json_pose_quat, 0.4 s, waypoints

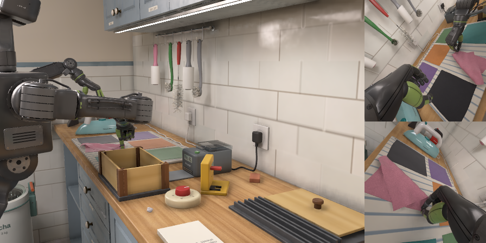R 518 150 27, 2 3 -100, 64 77 4, 0, tips 14 43 122, 17 52 124, 7 45 63, -10 43 56, -22 42 51. L 527 424 191, 4 -3 -100, -71 70 -4, 30, tips 15 -24 124, 21 -69 125, 4 -70 125, -12 -70 122, -28 -72 109. Base. Camera -303 -1184 406, 65 74 -17, 75 -66 -1
{"right": {"position": [0.518, 0.150, 0.027], "rotation": [0.006, 0.340, 0.940, 0.019], "gripper": 0.000, "thumb": [0.014, 0.043, 0.122], "index": [0.017, 0.052, 0.124], "middle": [0.007, 0.045, 0.063], "ring": [-0.010, 0.043, 0.056], "little": [-0.022, 0.042, 0.051]}, "left": {"position": [0.527, 0.424, 0.191], "rotation": [0.012, -0.386, 0.922, -0.019], "gripper": 0.030, "thumb": [0.015, -0.024, 0.124], "index": [0.021, -0.069, 0.125], "middle": [0.004, -0.070, 0.125], "ring": [-0.012, -0.070, 0.122], "little": [-0.028, -0.072, 0.109]}, "base": [0.000, 0.000, 0.000]}

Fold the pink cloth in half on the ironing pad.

{"right": {"position": [0.530, 0.129, 0.025], "rotation": [0.007, 0.341, 0.940, 0.017], "thumb": [0.018, 0.057, 0.116], "index": [0.019, 0.038, 0.117], "ring": [-0.011, 0.043, 0.056], "little": [-0.021, 0.041, 0.052]}, "left": {"position": [0.527, 0.424, 0.190], "gripper": 0.031, "index": [0.021, -0.070, 0.125]}}
